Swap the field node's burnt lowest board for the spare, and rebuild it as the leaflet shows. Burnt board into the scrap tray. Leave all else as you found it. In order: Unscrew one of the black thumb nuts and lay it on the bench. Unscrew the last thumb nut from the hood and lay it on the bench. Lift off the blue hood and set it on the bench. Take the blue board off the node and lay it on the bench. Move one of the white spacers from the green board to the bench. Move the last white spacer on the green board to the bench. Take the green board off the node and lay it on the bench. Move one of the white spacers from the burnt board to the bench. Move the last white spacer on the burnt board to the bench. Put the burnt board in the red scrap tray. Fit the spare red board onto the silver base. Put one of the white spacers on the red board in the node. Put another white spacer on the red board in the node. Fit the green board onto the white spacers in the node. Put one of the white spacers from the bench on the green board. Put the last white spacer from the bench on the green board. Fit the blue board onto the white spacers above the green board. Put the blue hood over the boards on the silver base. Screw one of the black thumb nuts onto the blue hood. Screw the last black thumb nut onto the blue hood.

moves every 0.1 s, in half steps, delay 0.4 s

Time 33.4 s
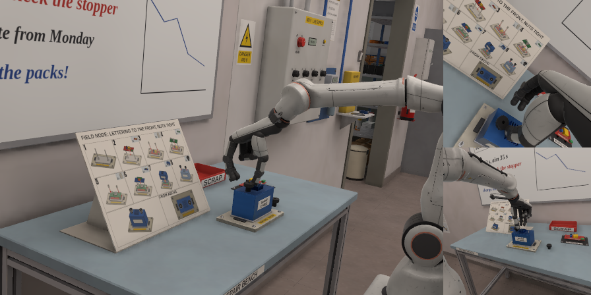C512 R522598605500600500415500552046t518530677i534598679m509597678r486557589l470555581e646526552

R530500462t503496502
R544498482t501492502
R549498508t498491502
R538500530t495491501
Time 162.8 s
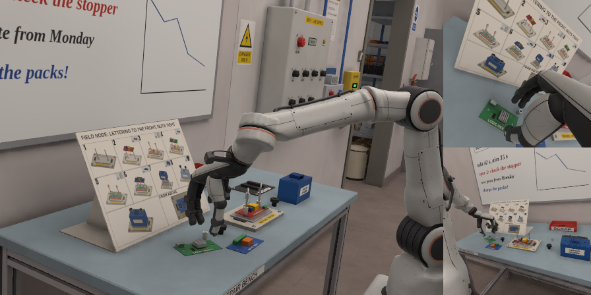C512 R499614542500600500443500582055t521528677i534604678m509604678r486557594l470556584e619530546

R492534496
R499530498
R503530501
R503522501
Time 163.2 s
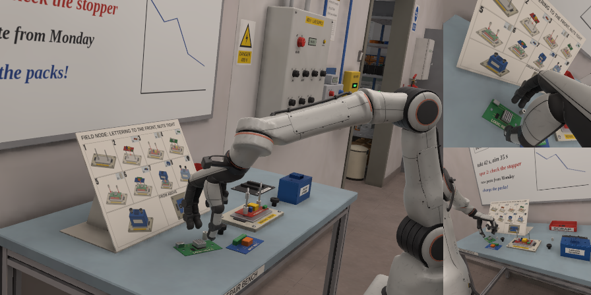C512 R496618541501600500443500582055t521528677i534604678m509604678r486557594l470556584e616531545

hold
hold
hold
hold
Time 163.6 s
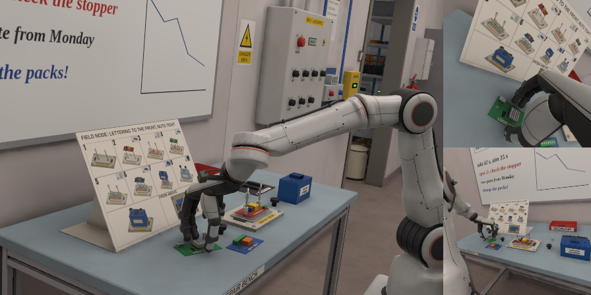C512 R496625541500600500443500582055t521528677i534604678m509604678r486557594l470556584e614532544

Rt500507501i497497501m498497501
Rt501513499i499493499m498493498
Rt501514499m498493498
Rt501514498i500493499m498493498
Rt502513498i499493499m498493498
Rt501513497i499493498m499493497
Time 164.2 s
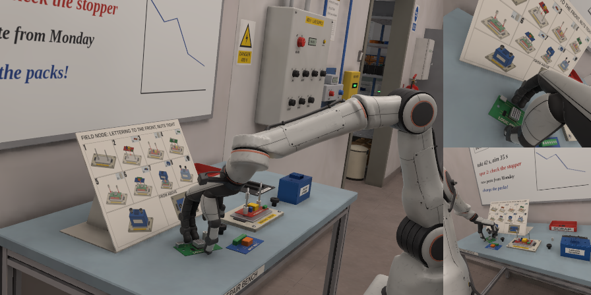C512 R496625541500600500443500582050t521532677i532603679m508603678r486557594l470556584e614532545

Rt500513497i500493498m500493497
Rt499513497m501493497
Rt499513496
Rt499514496
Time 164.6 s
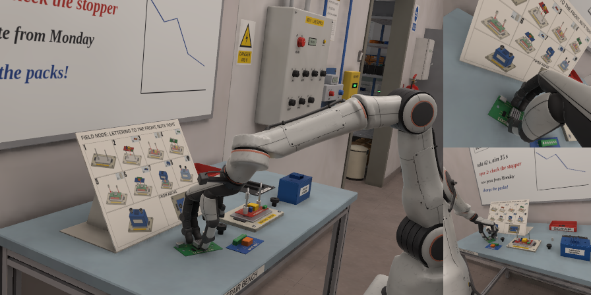C512 R496625541500600500443500582024t523548675i532594677m505593675r486557594l470556584e614532545

Ri499495499
hold
R501494502
R501474502
R503452505
R512440518500498500500
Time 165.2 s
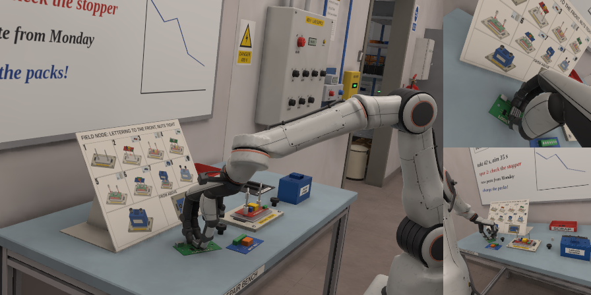C512 R496625541500600500443500582021t523551675i532594677m506593675r486557594l470556584e614532545

R522440536500494500500
R536446560500488500500
R549454578500486500500
R553458585500484500500
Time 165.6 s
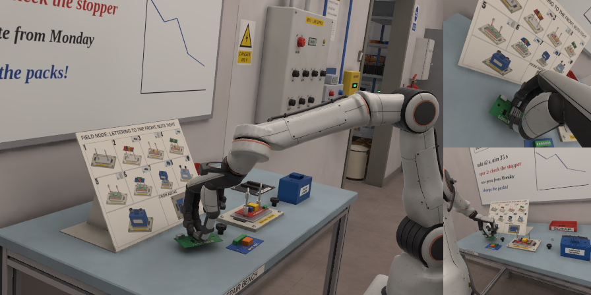C512 R497617542500600500442500582021t523551675i532594677m506593675r486557594l470556584e618530546

R553456585500484500500
R553456587500486500500
R553458587500486500500
R553462587502486499500
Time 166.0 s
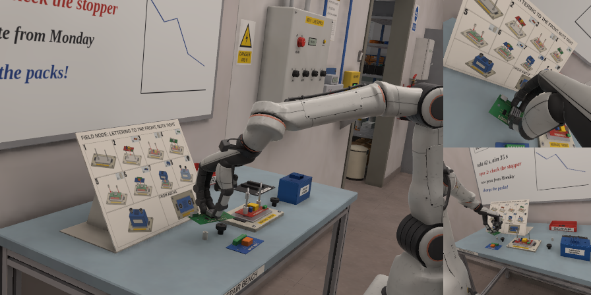C512 R506607557500600500434500575021t523551675i532594677m506593675r486557594l470556584e633527552

R555466591503484501500
R555476591503484501500
R556482592502484499500
R555488591502486499500
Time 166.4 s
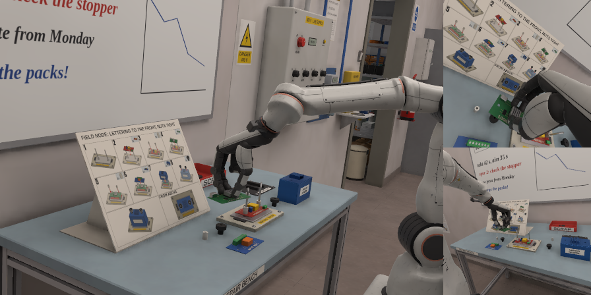C512 R517598577500600499426501567021t523551675i532594677m506593675r486557594l470556584e648526553

R549494582502486499500
R537508557502490499500
R521522534
R509516513503498501500
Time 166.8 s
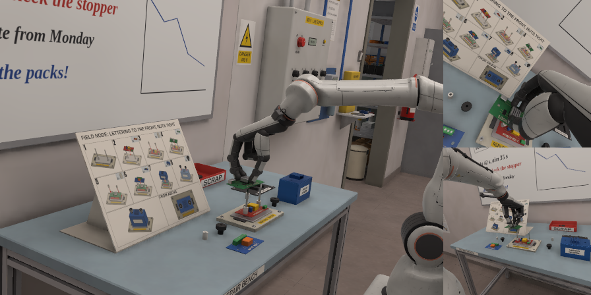C512 R529594597500600499418501557021t523551675i532594677m506593675r486557594l470556584e657527549

hold
hold
hold
hold
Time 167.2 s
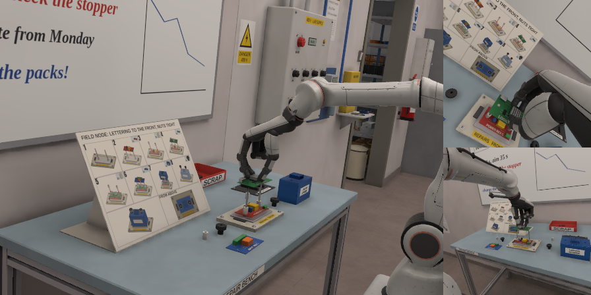C512 R534597605500600499415500552021t523551675i532594677m506593675r486557594l470556584e658527547

hold
R500500500
hold
R502500499
hold
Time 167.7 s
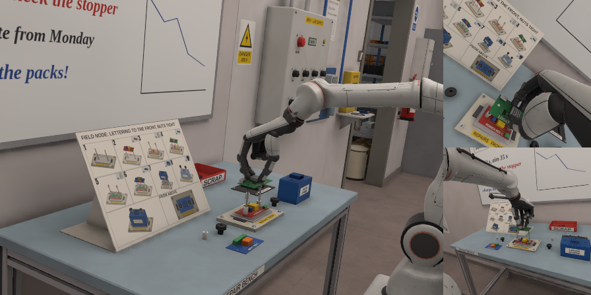C512 R534597605500600500415500552021t523551675i532594677m506593675r486557594l470556584e658527547

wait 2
R501500502497496499500
R502502503494492499500
R501504504496494501500
R501506502
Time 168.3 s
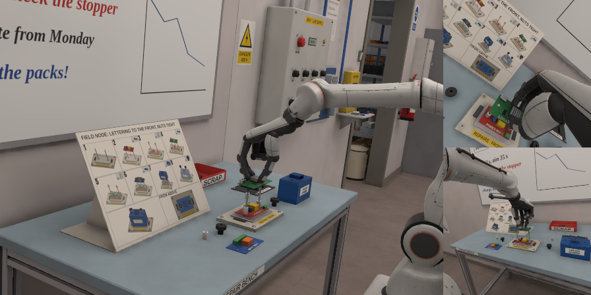C512 R534597605500600500415500552021t523551675i532594677m506593675r486557594l470556584e658527547

R503508501
R501508502
R500508500
R500508500
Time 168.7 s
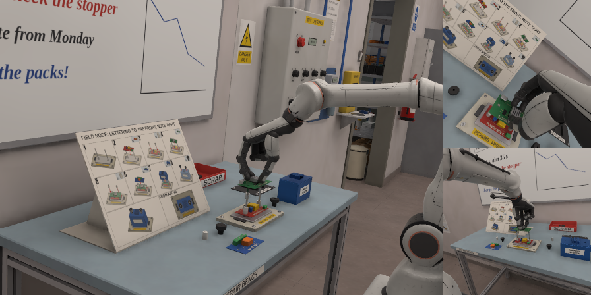C512 R534598605500600498413501549021t523551675i532594677m506593675r486557594l470556584e657527547

hold
R503502501
hold
hold
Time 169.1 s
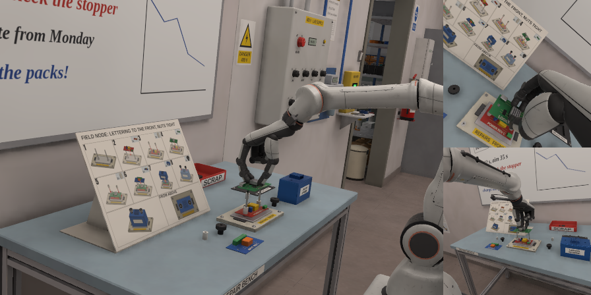C512 R534600605500600497413501549021t523551675i532594677m506593675r486557594l470556584e657527547

R500506500
R502514499499498498500
R502518499
R501516502
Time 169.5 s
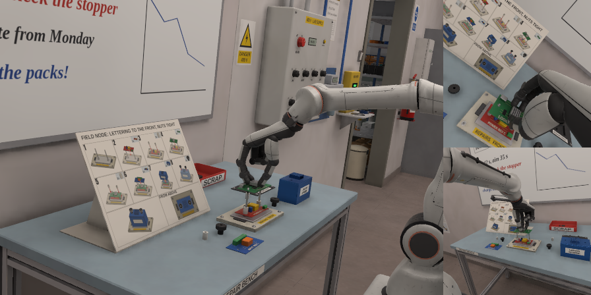C512 R534600605500600498413501549021t523551675i532594677m506593675r486557594l470556584e657527547

R501510502
hold
hold
R502498499
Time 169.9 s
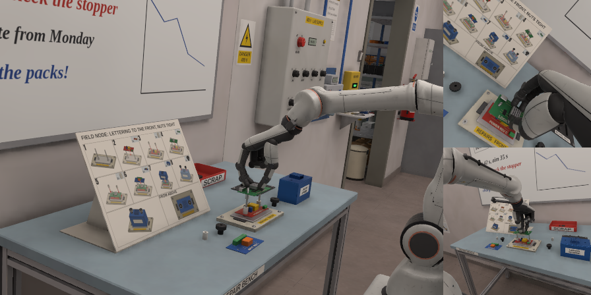C512 R534603605501600497412502548021t523551675i532594677m506592674r486557594l470556584e656527547

R502502499
R503516501
R501530502
R500532500
R502526499
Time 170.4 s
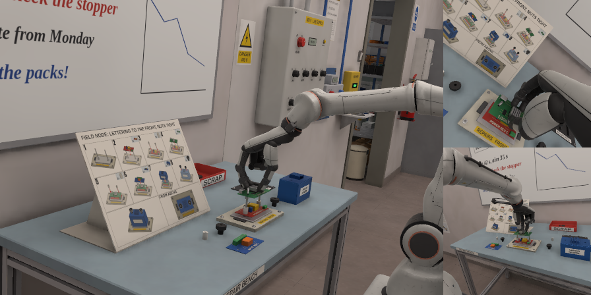C512 R534605605501600497412502548021t523551675i532594677m506593674r486557594l470556584e656527547

R502518499
R503514501
hold
hold
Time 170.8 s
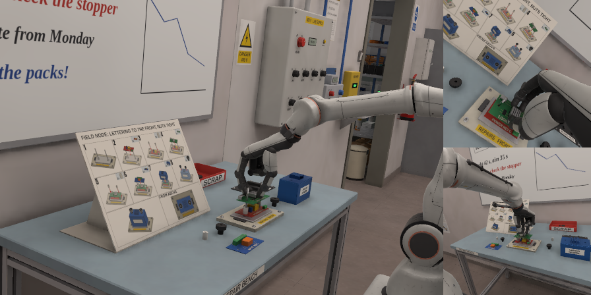C512 R534611605501600497412502548021t523551675i532594677m506593674r486557594l470556584e655527548

hold
Rt500507498i500497499m500496499
R500496500t500499500i500499500m500499500
R500478500i500501500m500501500
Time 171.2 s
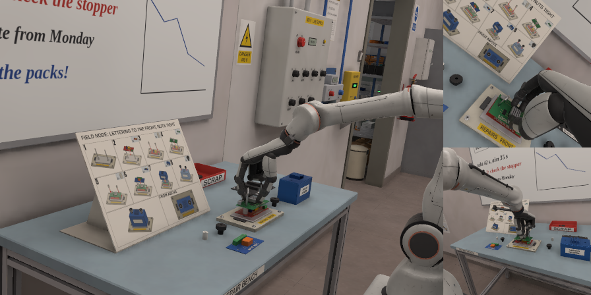C512 R534613605501600497412502548021t523551675i532594677m506593674r486557594l470556584e655527548

R500460500t500499500i500502500m500502500
R503454501t500499500i500503500m500502500
R503462501t500498500i500503500m500503500
R501478502t499485500i500509500m501510501
Rt499482501i501509501m502512502
Rt499485501m502509502
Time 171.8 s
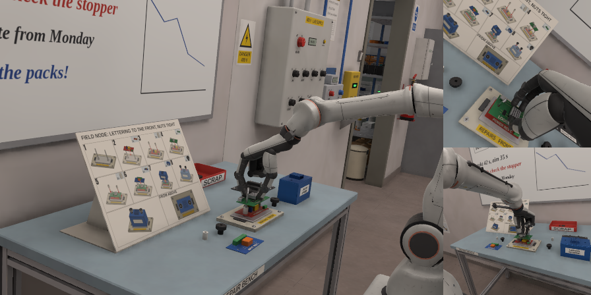C512 R534608605501600497412502548025t523549676i532596677m506595675r486557594l470556584e656527547

R502500499t499492501i501501501m502503502
R502496499t499505500i501498500m502499501
R498474497t500512500i501492500m501493501
R493454490t500513500i500487500m500488500
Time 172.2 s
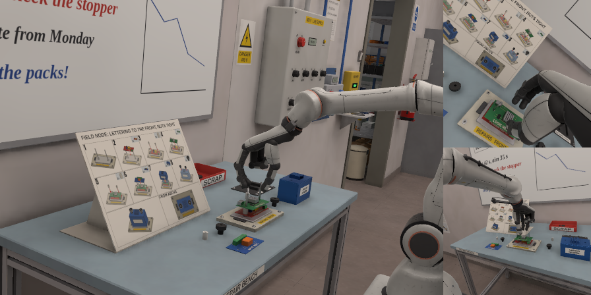C512 R534604605501600497412502548050t522534676i533605678m507606676r486557594l470556584e656527547

R481452472501502502500t500511500i500487500m500488500
R466466451t500503500i500488500m500487500
R451486432504500502500t500503500i500494500m500494500
R442506419504502502500t500502500i500496500m500495500
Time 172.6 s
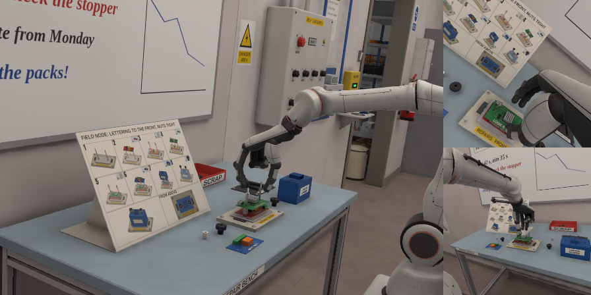C512 R534600605501600497412502548042t521539677i534601678m509603678r486557594l470556584e656527547

R440522413502502503500t500504499i500497499m500498499r500500499
R441534414501502504500t501513496i499492497m500493497r500500496l500500498
R443540418501502504500t500502499i500498499m500499499r500500499l500500501
R442542419t501506498i499497499m500497499r500500498l500500499
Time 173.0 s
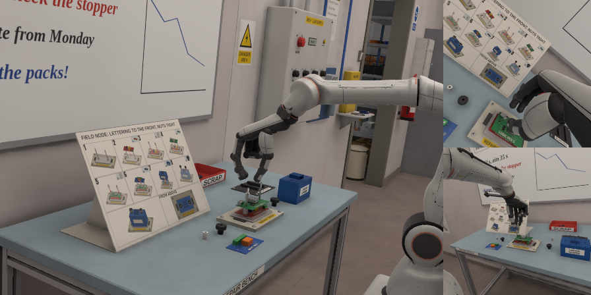C512 R525595593500600500413500549022t521545677i534587678m509589678r486557594l470556584e655527550

R444542422501500504500t501510497i499496499m500495499r500501496l501501496
R450542428501502504500t501514496i499494498m500493498r500500496l501501496
R464540445t500508498m500496499r500500496l501501496
R478534469499500503500t498485505i501507503m500506503r500500503l500499502
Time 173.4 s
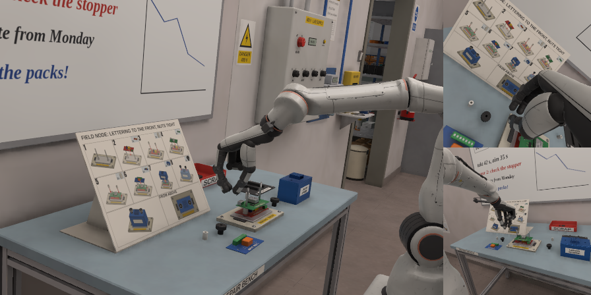C512 R512602574498600502414498551010t522553675i533582677m509585676r486557592l470556584e645526553

R491520487r500499504
Ri501506502
Rr500500503l500500503
hold
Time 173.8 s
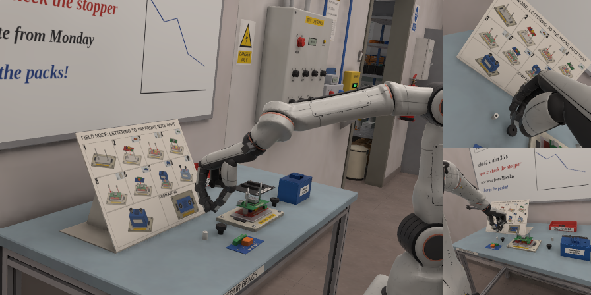C512 R502611560497600503415496552000t523562672i533578676m509579675r486557587l470557579e635527553

hold
hold
hold
R502498503
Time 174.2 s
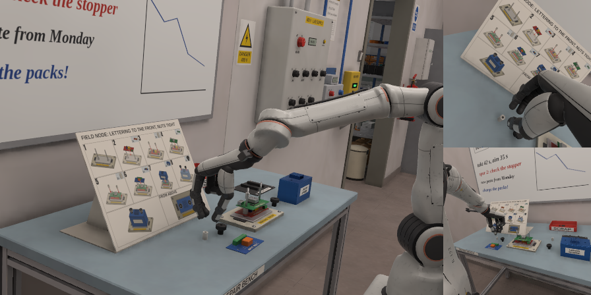C512 R501613559496600503415495552017t521547677i534585678m509586678r486557593l470556583e635527553

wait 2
R503498501
hold
R499508496
R495524486
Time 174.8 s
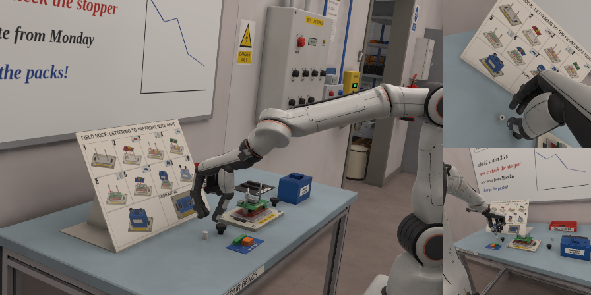C512 R501613559496600503415495552017t521547677i534585678m509586678r486557593l469556584e635527553

R493534483
R498534489
R501530497
R502528499
R501522502
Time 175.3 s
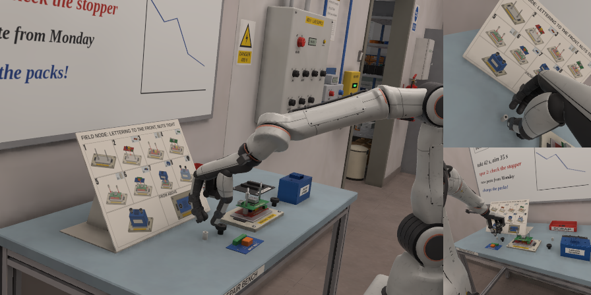C512 R500617557496600503415495552017t521547677i534585678m509586678r486557593l469556584e632527552

hold
hold
R503498501
hold
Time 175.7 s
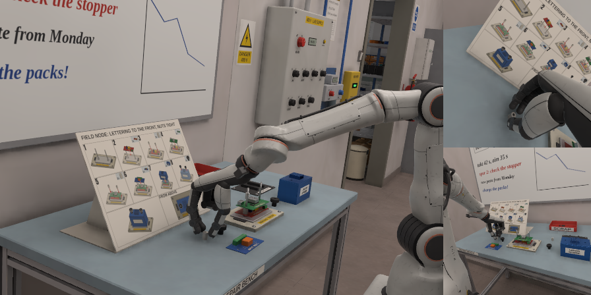C512 R499624556496600503415495552017t521547677i534585678m509586678r486557593l469556584e630527552

Rt500507500i500495500m500495500
hold
Rt500507500i500494500m500495500
Rt500506500i500494500m500495500
Rt500501500i500494500m500495500
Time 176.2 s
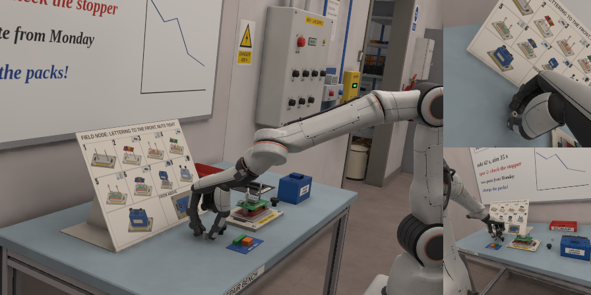C512 R500624556496600503415495552015t521548677i534584678m509585678r486557593l469556584e630527552

Rt501503498i499498499m500499499
Rt501507497i499498498m500498498r500501497l501500498
Ri499500499r500500496l501501496
R505486504i499498499r500500496
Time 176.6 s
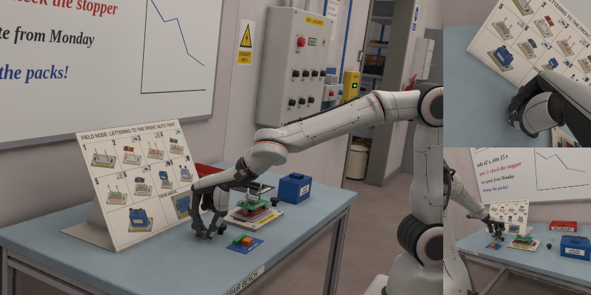C512 R500624556496600503415495552004t521554678i534578679m509579679r486557593l469556584e630527552

R510462510r500500496l500500496
R517444525r500500496l500500497
R531438544r499501496l500501497
R544440560
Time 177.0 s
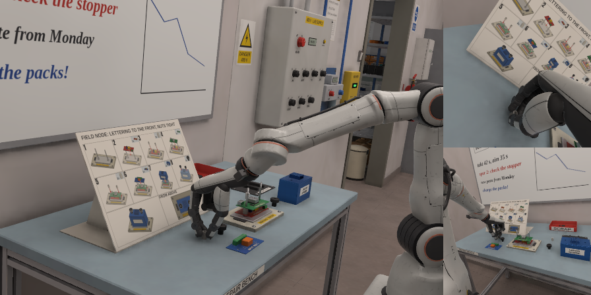C512 R500623557496600503415495552003t521555677i534579678m509579678r486557590l470557581e631527552

R549446568
R550450570r500502498l501500499
R553450573
R553450573
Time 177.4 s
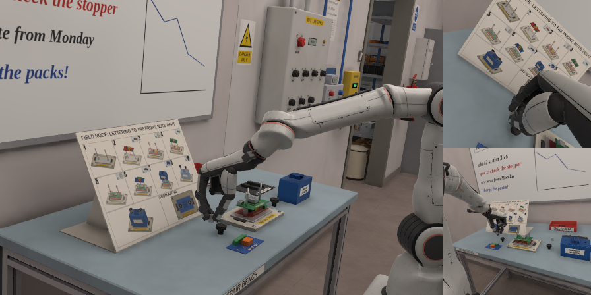C512 R506611565496600502415495552003t521555677i533579678m509579678r486558585l469558577e641526553

R554452575
R550458570
R546468563
R536486548
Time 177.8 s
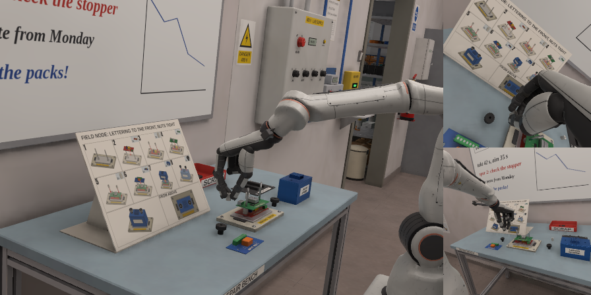C512 R517600581495600502415495552003t521555677i533579678m509579678r486559584l470558576e653526552

R522510531
R510518515
R505510507
hold
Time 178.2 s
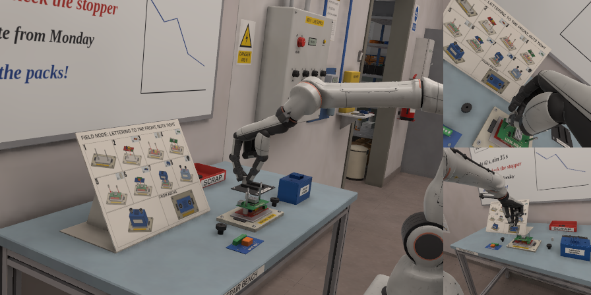C512 R527593594495600502415495552003t521555677i533579678m509579678r486559584l470558576e659527548

hold
hold
hold
hold
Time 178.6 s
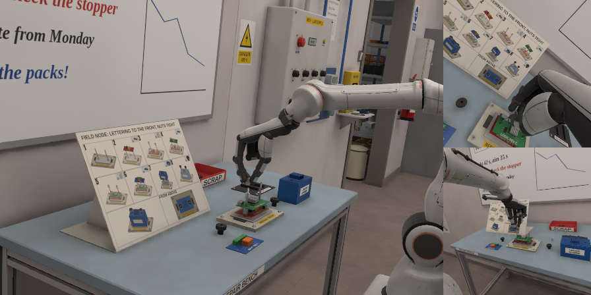C512 R528596596496600502415495552003t521555677i533579678m509579678r486559584l470558576e659527548

R500500500
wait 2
Rt500505499i500497499
hold
R502500499
R503506498
R505510497
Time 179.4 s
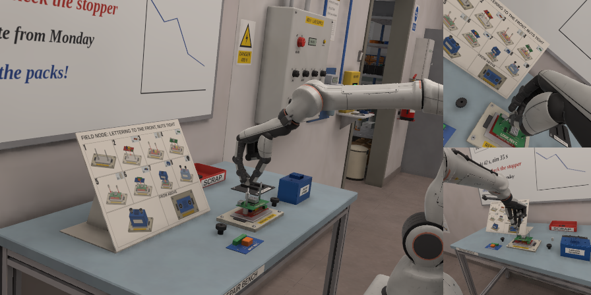C512 R528596596496600502415495552003t521555677i533579678m509579678r486559584l470558576e659527548

R506510498
R504508499
R503508501
R500508500
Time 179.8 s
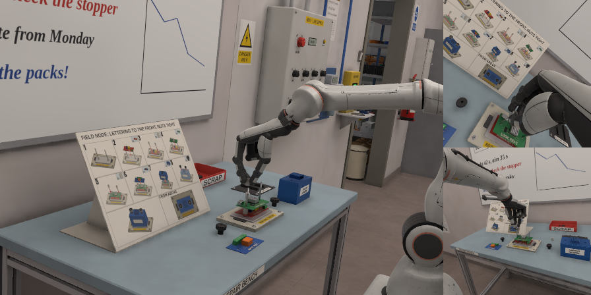C512 R528597596496600502415495552003t521555677i534579678m509579678r486559584l470558576e659528548

hold
hold
hold
R503518501
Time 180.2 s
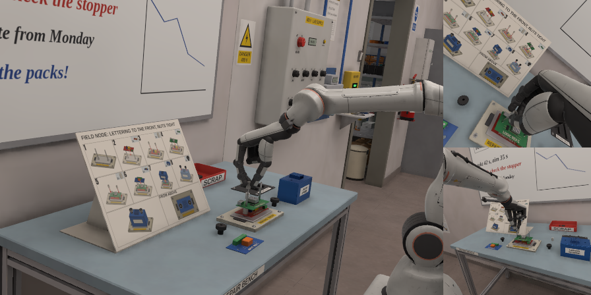C512 R529599595496600502415495552003t521555677i534579678m509579678r486559584l470558576e660528548

R503538501
R504544502
R504538502
R503528501
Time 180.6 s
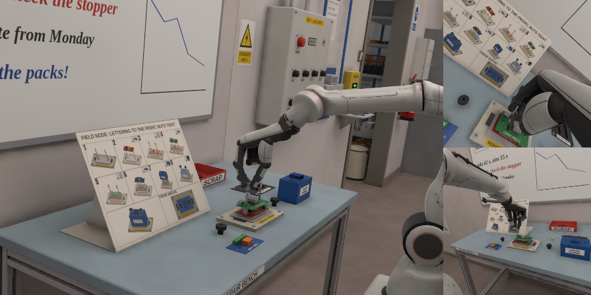C512 R528600595496600503415495552003t521555677i534579678m509579678r486559584l470558576e660528548

R501518502
R501508502
hold
hold
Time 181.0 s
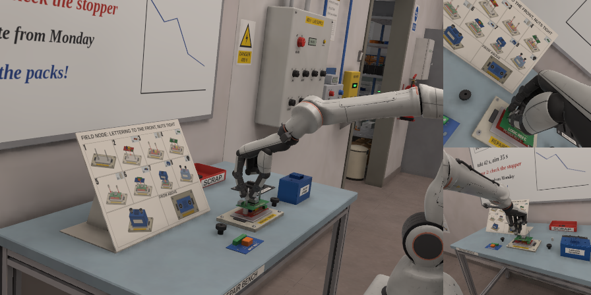C512 R529609596496600502415495552003t521555677i534579678m509580678r486559584l470558576e658527548

R502498499
Rt500504499i499498500
Rt500501500i500499500m500499500
Rt500499500i500501500m500501500
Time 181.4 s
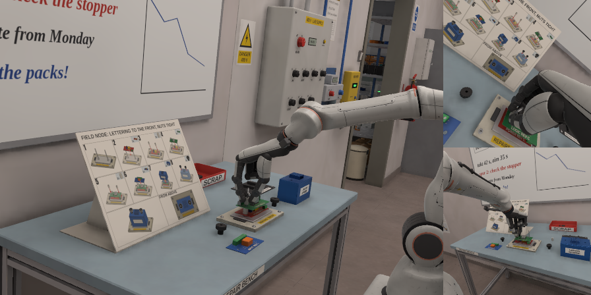C512 R529611596496600502415495552003t521555677i534579678m509580678r486559584l470558576e658527548

Rt500499500m500501500
Rt500498500i500502500m500502500
Rt500498500i500503500m500503500
Rt500494500i500506500m500506500r500499502l500500501
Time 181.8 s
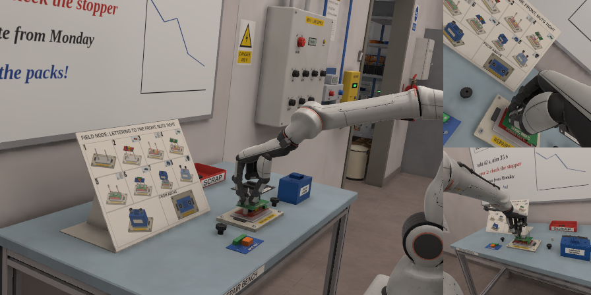C512 R529611596496600502415495552004t521554677i534579678m509580678r486559584l470558576e658527548

Rm500504500r500499503l500498503
Ri500503500l501497504
Rr500500503l501498504
R501494502r500500503l501499503
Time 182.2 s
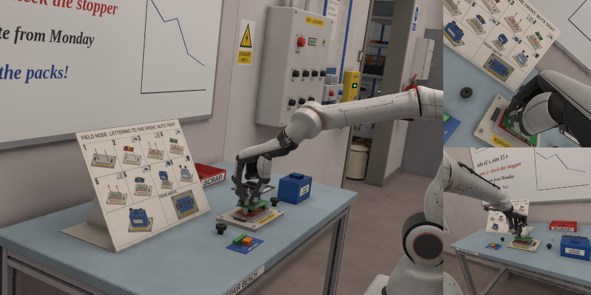C512 R529611596496600502415495552009t521552677i534582678m509583678r486559584l470558576e658527548

R501474502r500500503l500500503
R501452502r500500503
R503440501r500500503l500500502
R502436503r500500503l501501502
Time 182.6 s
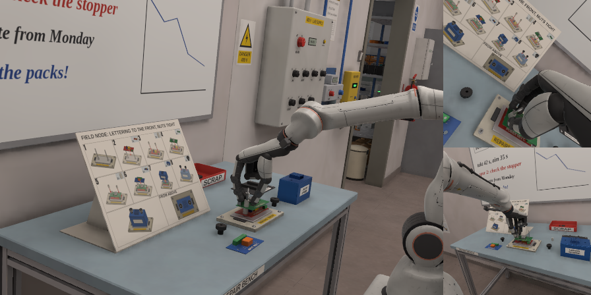C512 R529611596496600502415495552017t521547677i534586678m509586678r486558588l470555581e658527548

R502444518r500499502
R503454537
R507478566r500499501
R508498589
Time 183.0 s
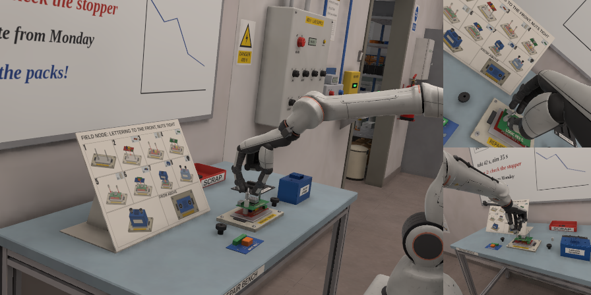C512 R529600596496600503415495552017t521547677i534586678m509586678r486558592l470555584e660528548

R510512600
R514520605
R513528603
R512536599503502501500
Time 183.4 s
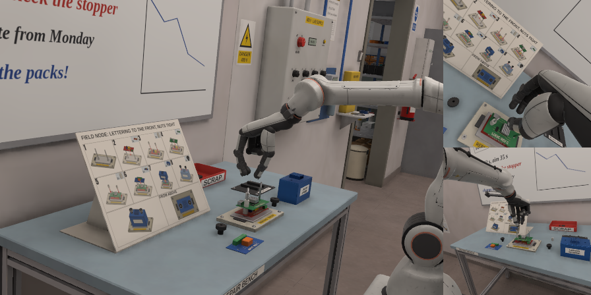C512 R530592606496600502415495552017t521547677i534586678m509586678r486557594l470556585e655527547

R513540596
R513544596
R510544592
R510544585
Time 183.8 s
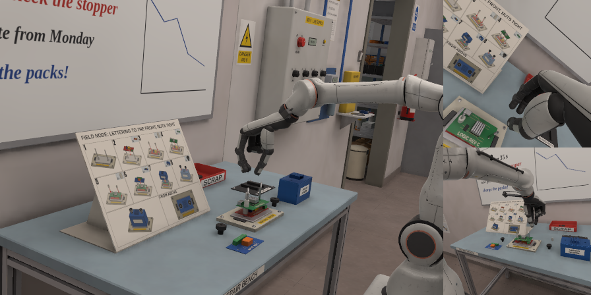C512 R532597628496600501414496551017t521547677i534586678m509586678r486557594l470556585e645526552

R509540562
R506534537
R503520515
hold
